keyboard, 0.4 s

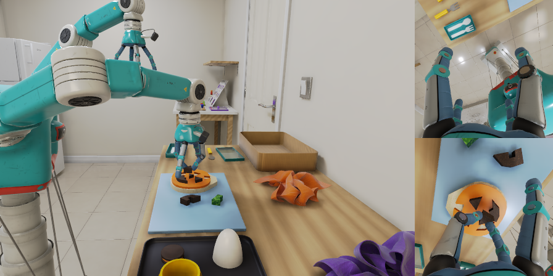R -46 262 730, 0 100 0, -96 0 28, 11, tips 0 -12 124, 86 0 116, 0 12 124, -87 0 116. L -265 -12 1005, 0 100 0, 43 0 -91, 126, tips 0 73 123, 73 0 123, 0 -73 123, -73 0 123. Base. Camera 332, 1 24 97, 100 -2 0

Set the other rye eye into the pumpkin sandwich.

R> d15 f4 w38 q35 x11
